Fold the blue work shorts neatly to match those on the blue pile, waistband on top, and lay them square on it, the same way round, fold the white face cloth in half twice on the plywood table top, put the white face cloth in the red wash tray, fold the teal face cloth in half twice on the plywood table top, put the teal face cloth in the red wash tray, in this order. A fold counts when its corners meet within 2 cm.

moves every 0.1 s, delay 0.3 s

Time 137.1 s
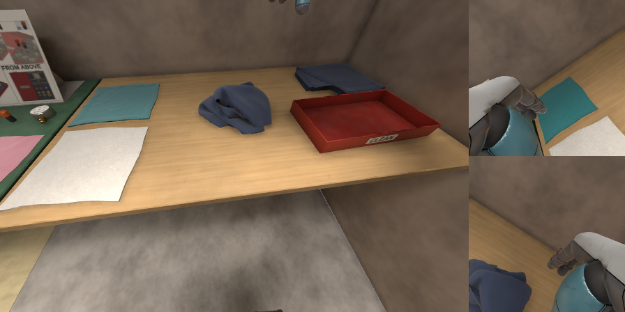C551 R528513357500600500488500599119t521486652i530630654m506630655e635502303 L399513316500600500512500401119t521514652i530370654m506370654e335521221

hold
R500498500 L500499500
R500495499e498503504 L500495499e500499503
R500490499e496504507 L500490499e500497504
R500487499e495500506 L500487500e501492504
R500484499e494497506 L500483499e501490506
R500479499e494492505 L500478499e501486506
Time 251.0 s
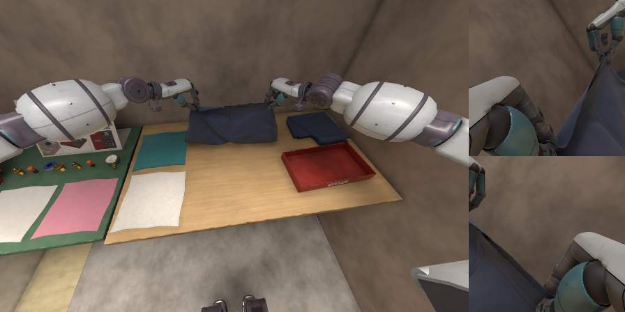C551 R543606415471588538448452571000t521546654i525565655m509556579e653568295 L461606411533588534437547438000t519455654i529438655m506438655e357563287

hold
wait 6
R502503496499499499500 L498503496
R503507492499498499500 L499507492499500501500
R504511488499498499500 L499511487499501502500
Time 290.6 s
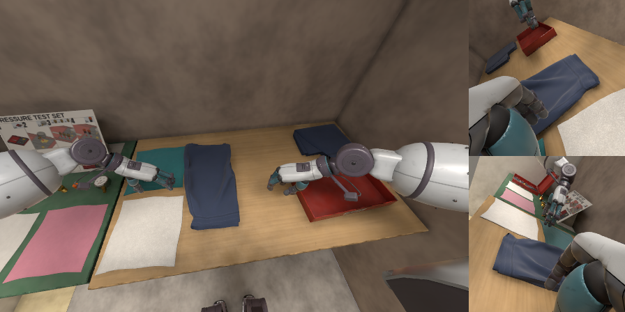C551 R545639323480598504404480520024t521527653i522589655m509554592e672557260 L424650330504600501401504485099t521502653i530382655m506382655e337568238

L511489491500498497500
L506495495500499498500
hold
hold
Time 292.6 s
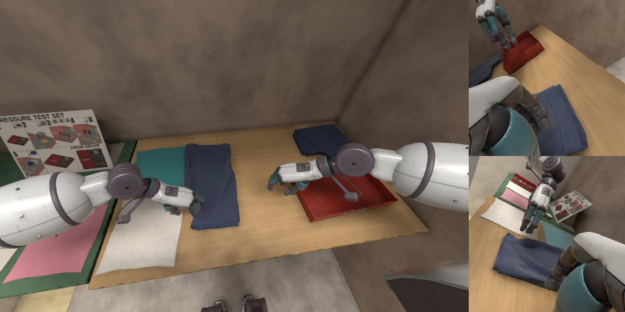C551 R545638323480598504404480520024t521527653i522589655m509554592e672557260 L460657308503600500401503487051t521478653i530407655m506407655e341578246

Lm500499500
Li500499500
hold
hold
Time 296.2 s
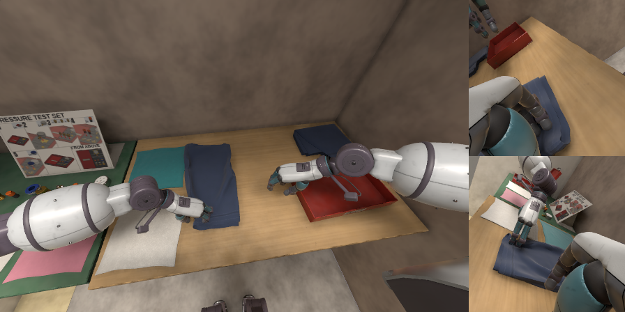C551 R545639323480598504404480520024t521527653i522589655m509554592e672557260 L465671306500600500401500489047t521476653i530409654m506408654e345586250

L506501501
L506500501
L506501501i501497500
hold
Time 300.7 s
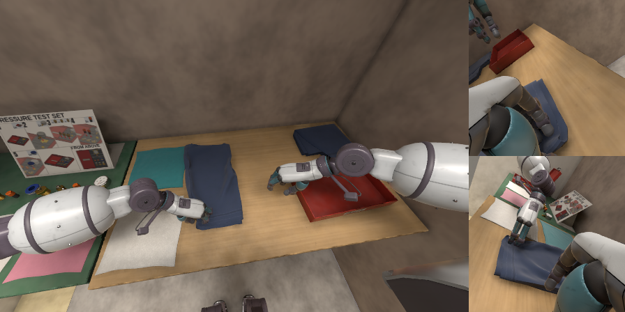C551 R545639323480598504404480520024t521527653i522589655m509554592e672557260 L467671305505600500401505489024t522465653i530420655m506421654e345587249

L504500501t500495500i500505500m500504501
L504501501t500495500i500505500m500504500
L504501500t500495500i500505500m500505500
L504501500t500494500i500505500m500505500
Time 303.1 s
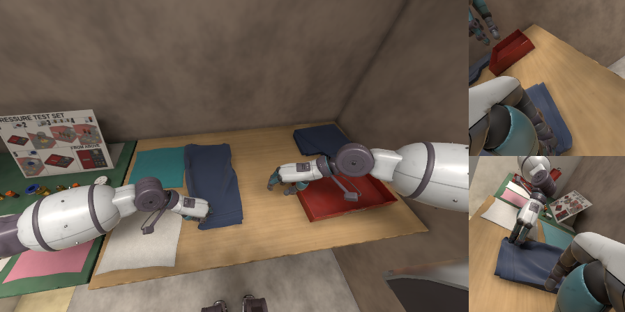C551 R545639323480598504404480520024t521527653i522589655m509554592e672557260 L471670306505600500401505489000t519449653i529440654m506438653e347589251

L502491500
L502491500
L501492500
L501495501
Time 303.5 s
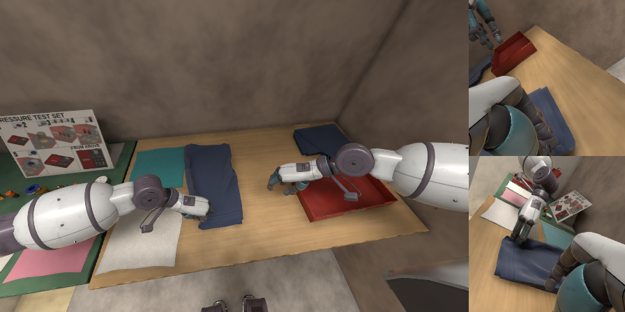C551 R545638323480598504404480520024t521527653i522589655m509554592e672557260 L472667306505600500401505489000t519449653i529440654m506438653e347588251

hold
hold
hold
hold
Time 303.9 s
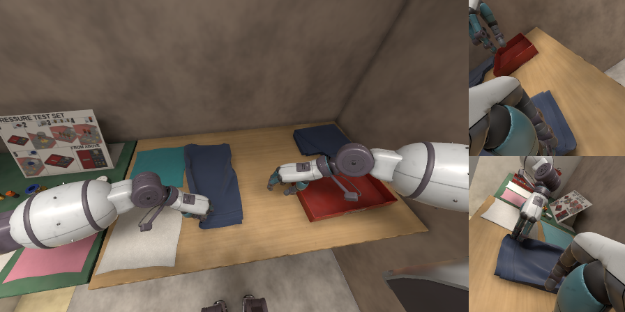C551 R545638323480598504404480520024t521527653i522589655m509554592e672557260 L472664306505600500401505489000t519449653i529440654m506438653e346587252

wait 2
L504498501
L508496501
L510494502
L510494502
L510494502
L509495501
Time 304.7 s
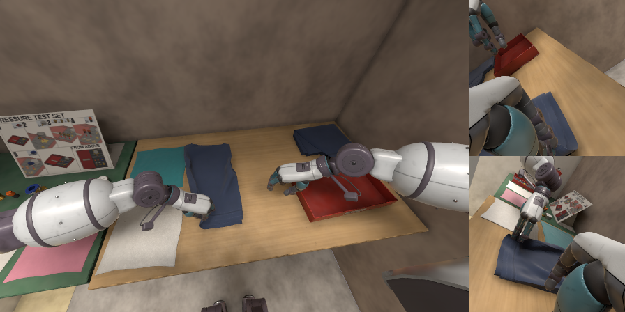C551 R545638323480598504404480520024t521527653i522589655m509554592e672557260 L474663306505600500401505489000t519449653i529440654m506438653e347588253

L506497501
hold
hold
hold
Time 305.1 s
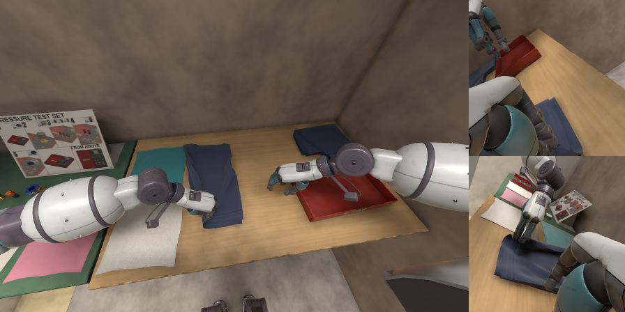C551 R545639323480598504404480520024t521527653i522589655m509554592e672557260 L478661307505600500401505489000t519449653i529440654m506438653e349590256

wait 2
R499500500
R495502498500502499500t500504500i501496500 L499501500500499499500
R489505496500505499500t500507500i501492500 L497502500501499497500
R482507493499507498500t500510500i501490500 L495503499501500496500
R476508491499509498500t500504500i500496500 L494504499501500495500
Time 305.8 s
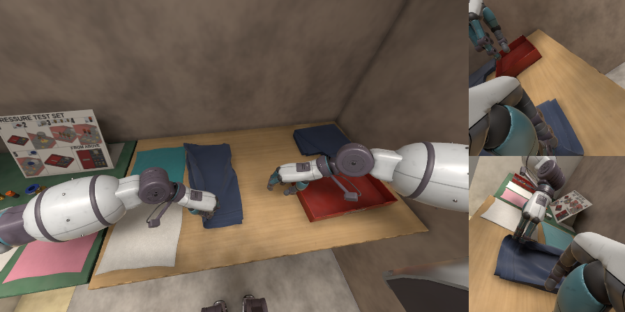C551 R545639323480598504404480520024t521527653i522589655m509554592e672557260 L478661307505600500401505489000t519449653i529440654m506438653e349590257

R472510491499511498500t501507498i501493498m500500499 L494505499501500495500
R470512490500513497500t500499500i500499500m500500501 L494506500501500494500
R469512490500513497500t499502500i500497500 L494506500501500494500
R468511491500513498500t499501501i500499501 L495505499501500493500
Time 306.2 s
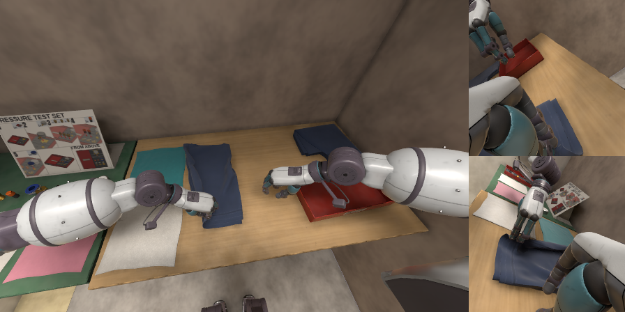C551 R538641321483598504406482529011t522536653i523580655m509554592e670562264 L477662307510599501401510489000t519449653i529440654m506438653e348589253

R469511492500513497500t500503500 L496504499501500493500
R470512492500513497500t501507498i501493498m500500499 L496505500500500494500
R470512492500513498500t502517495i503482494m500500496 L497505500501500494500
R471513492499513498500t500498500i500501500m500501500 L498505500501500493500
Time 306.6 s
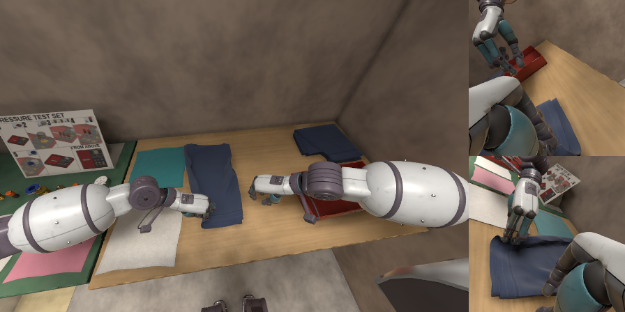C551 R525646317487599505413486547007t521538653i524577655m509554593e664576271 L475664307519598503403519489000t519449653i529440654m506438653e345588248

R472513493499513497500t500503500i500498500m500500499e465547514 L499505499501500494500
R472513494499513497500t500503499i500498499m500500496e463546513 L499504500501500494500
R472513494499513498500t501513496i502488496m500500496e461545510 L499504500501500494500
R473514494499513498500t499494502i499508502m500500503 L499505500501500494500e500503494
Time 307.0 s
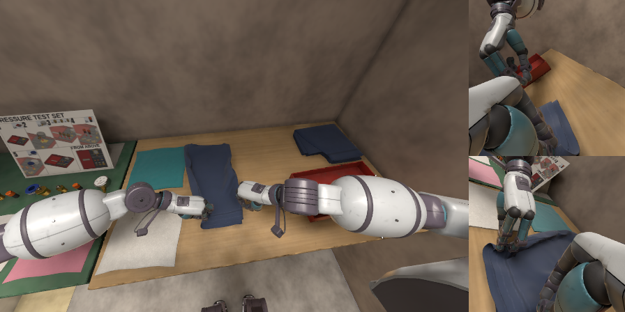C551 R513651313491599506423489563000t522548651i525566652m509554591e652597277 L474666307528596503405529489000t519449653i529440654m506438654e344588244

R474514494499512497500i498510503 L500504500501500494500
R474513494499512498500 L500503500500500493500
R476513494499512498500 L501504500500500494500
R480511496499511498500 L501503500501500495500
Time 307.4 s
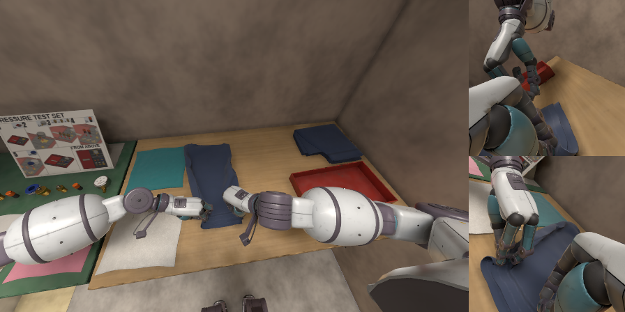C551 R501657311494600505436493577000t522549651i525566652m509554589e636615282 L474667307537593505408537489000t519449653i529440654m506438654e344590241

R484509497499508498500 L501502500501500496500
R489507498500505498500 L501502500500500497500
R494504498500503499500
hold
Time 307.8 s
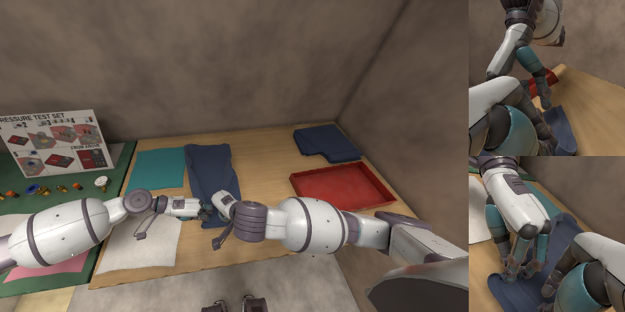C551 R491662309497600503451495587003t521541653i524575655m509554593e620630282 L475669307544589505411545490000t519449653i529440654m506438654e345593238

Lt505476490i500516493m500506497
Lt504482494i500511496m500504498
Lt504485496i502509497m500503499
Lt505485495
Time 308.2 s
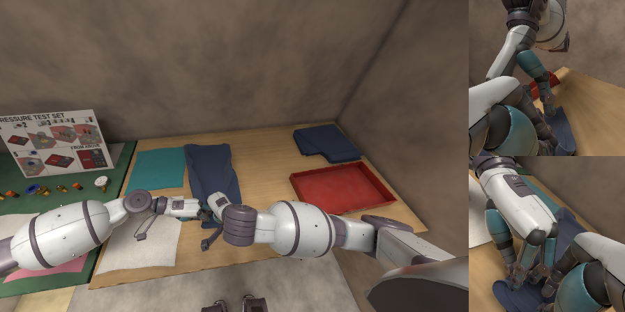C551 R488664309498600503456496590003t521541653i524575655m509554593e614634281 L475669307547588505412547490000t519449653i529440654m506438654e346594237

Lt505483494i500511496m501504498
L500501501t504485495i499509496
L500503500
Ri500500501 L500505500
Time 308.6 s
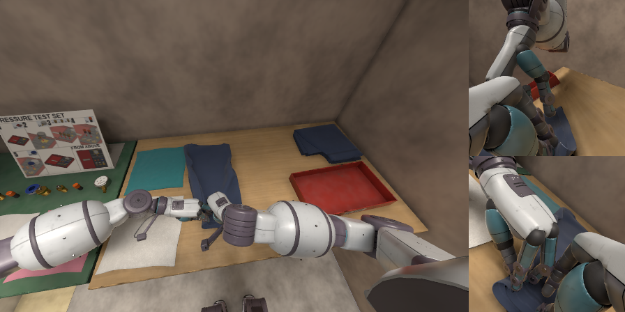C551 R488664309498600503456496590004t521541653i524576655m509554593e614634281 L475669307547588505412547490000t519449653i531440654m506438654e346594237

L501505500
Ri500499500 L501505500m500503499
L500506500t504484494i498513495m500504498
R500500500 L500499500500500500500t504481493i498515494m500505498
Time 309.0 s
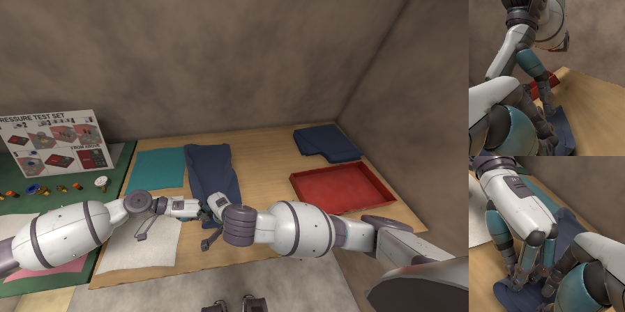C551 R488664309498600503456497590004t521541653i524576655m509554593e614634281 L475670307547588505412547490000t519448653i531438654m506439653e346595237

hold
hold
hold
hold
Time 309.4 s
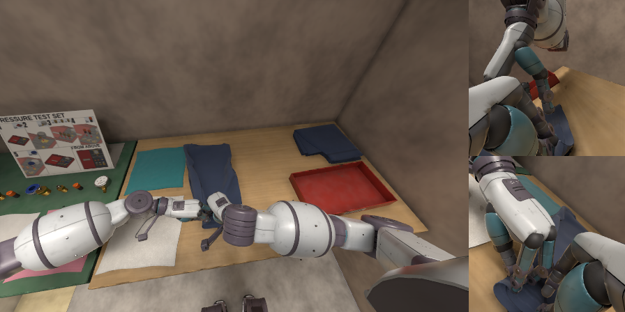C551 R488664309498600503456497590003t521541653i524575655m509554593e614634281 L475670307547588506412547490000t519447653i531439655m506439654e346595237

hold
Lt505478491i497515493m501505497
Lt505475489i497517492m501506496
Lt506472488i497520491m501507496
Lt506471487m500508495
Li498522490
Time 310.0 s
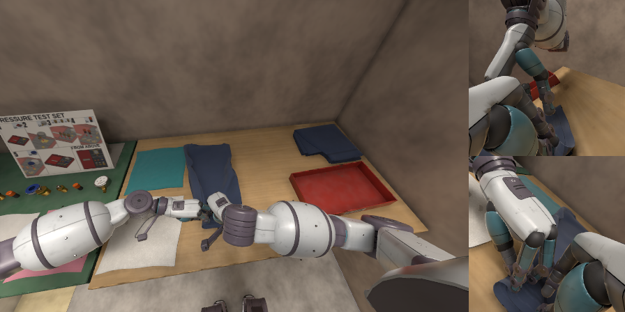C551 R488664309498600503456497590003t521541653i524575655m509554593e614634281 L475670307547588506412547490000t519447653i531439654m506439654e346595237

Ri500501500 Lt506473488i497519491m500508496
hold
Lt506478491i497515493m502505497
Lt505485494i498511495m501503498
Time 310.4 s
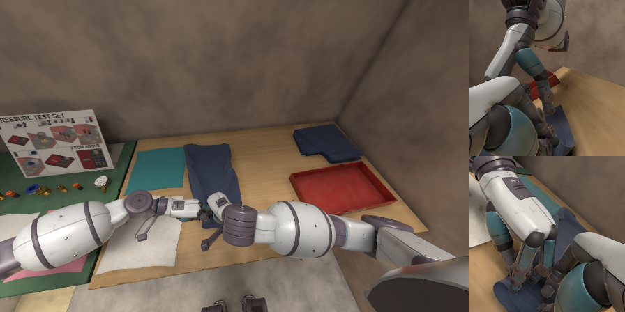C551 R488664309498600503456497590003t521541653i524575655m509554593e614634281 L475670307547588506412547490000t519447652i531440654m505439653e346595237

Lt504488496i498510496m501502499
hold
hold
R501501500500501500500
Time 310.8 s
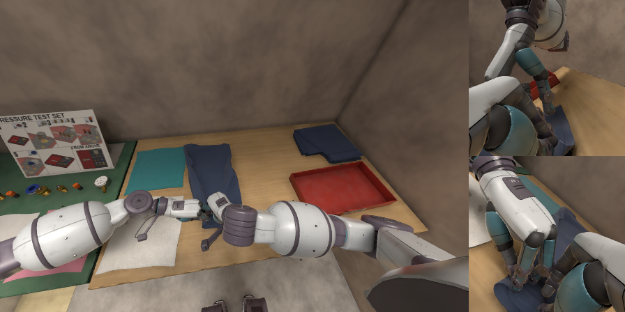C551 R488664309498600503456497590004t521541653i524576655m509554593e614634281 L475670307547588506412547490000t519447652i530438655m506439654e346595237

R502502501500502500500
R504504501500504500500i500499499
R505505501500505500500i500499500
R506505502500506500500
R506505502500507500500i500501500 Lt504486495i500512495
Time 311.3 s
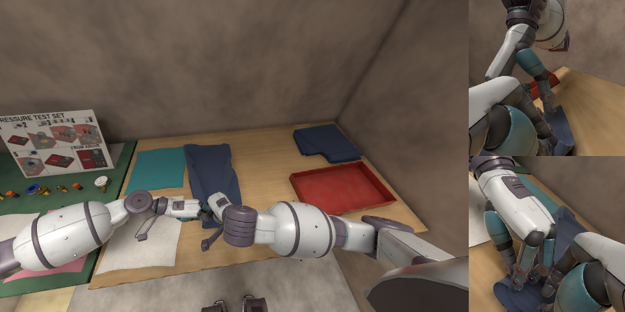C551 R489664309498600503457497590004t521541653i524576655m509554593e615634280 L475670307547588506413547490000t519447653i529438655m506438654e346595237

R506506501500506500500 Lm500504498
R505505501501505499500 Lt504485495i499512495
R504504501501504499500 Lt504484494i498512495
R503503501500503500500 Li498513495
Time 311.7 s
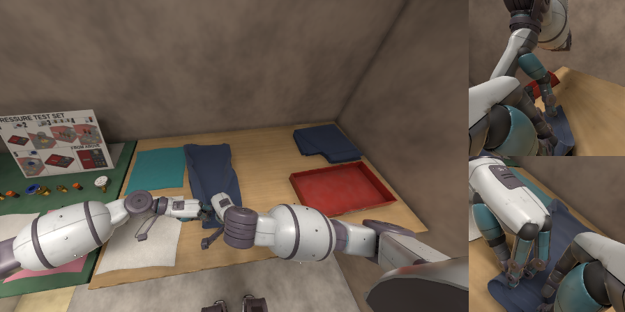C551 R491666309498600503465497594003t521541653i524575655m509554593e615636277 L475670307547588506412547490000t519447653i530438655m506438654e346595237

R502502501500502500500 Lt505483494m501505498
Li499514494
Lt505482493i499514494
Li499514494m501505497
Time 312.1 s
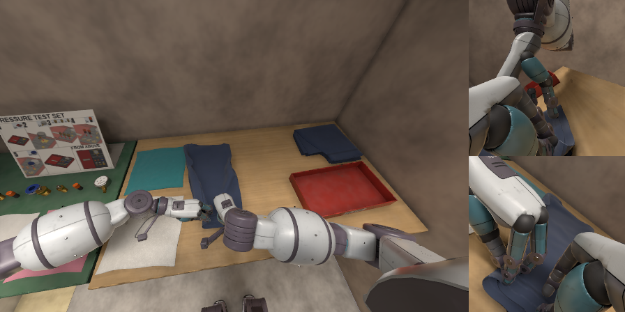C551 R493668310499600503471496596004t521541653i524576654m509554593e615637275 L475670307547588506412547490000t518447652i530438655m505438654e346595237

Lt505481493i498515494
L500501500m501506497
L500502500t505480492i498516493
L501503500
L501504500t506479492i500517493
